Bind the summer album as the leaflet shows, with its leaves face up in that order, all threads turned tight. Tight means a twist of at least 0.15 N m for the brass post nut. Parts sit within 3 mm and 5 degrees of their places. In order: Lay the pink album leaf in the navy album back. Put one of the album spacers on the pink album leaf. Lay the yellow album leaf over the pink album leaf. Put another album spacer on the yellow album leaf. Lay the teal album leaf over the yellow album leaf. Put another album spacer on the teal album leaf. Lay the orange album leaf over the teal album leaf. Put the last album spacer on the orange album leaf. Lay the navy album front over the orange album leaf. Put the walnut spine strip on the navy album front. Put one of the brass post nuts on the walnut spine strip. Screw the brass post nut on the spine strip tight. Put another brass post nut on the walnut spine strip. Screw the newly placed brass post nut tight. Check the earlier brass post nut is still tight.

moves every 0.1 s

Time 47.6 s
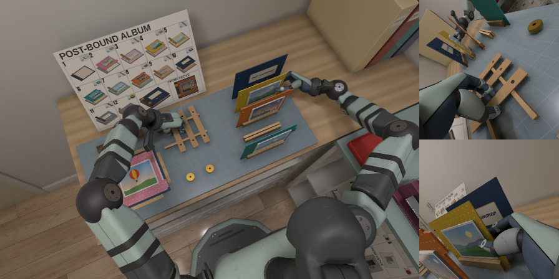C568 R561714382410516459459497591000t513534604i517547606m503547605r490547603e631676321 L471727347500600501409501459017t513475605i519446605m506445605r492465549e444648273

R499495498 L500498499
R499491498 L500495499
R500484498 L500489498
R500477498 L499483498
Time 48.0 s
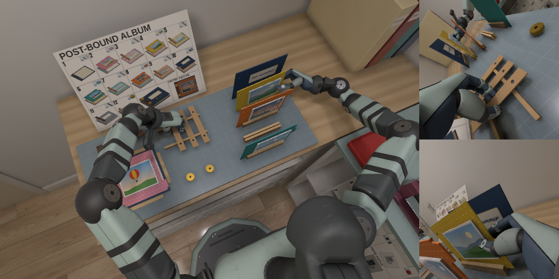C568 R560709383410516460459497591000t513534604i517547606m503546605r490547603e632674320 L471724347500600501409501459017t513475605i519446605m506445605r492465549e445647272

R500469498 L499477498
R500461498 L499472498
R499454498 L496471495
R499449497 L490474490
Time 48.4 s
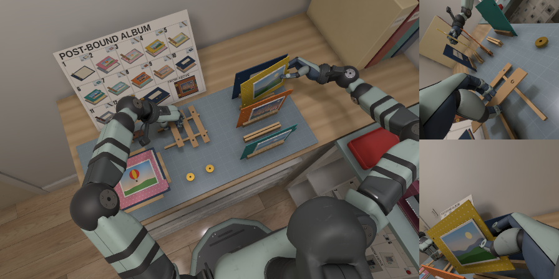C568 R560692383410516459459497591000t513534604i517547606m503546605r490547603e635667316 L470712346500600501409501459017t513475605i519446605m506445605r492465549e445641269

R499448497 L481481483
R498450496499500499500 L473488476
R490459492497500498500 L467492471e483494476
R481471486494501496500 L464494469500500501500e483495474
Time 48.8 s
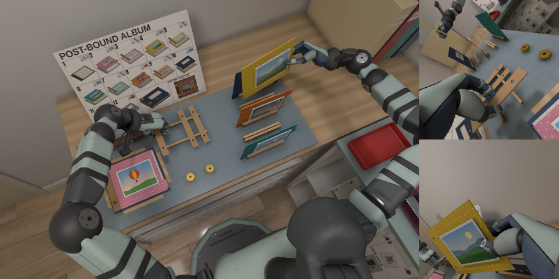C568 R557673381410516459458502591000t513535604i517547606m503546605r490547603e637658311 L457707335500600501409501459017t513475605i519446605m506445605r492465549e439637259

R471485480490501494500 L463495469
R464496475487501493500 L464495468
R460503473485502492500 L464495469
R459504473484502491500 L464495469499500500500i500503499r500499499
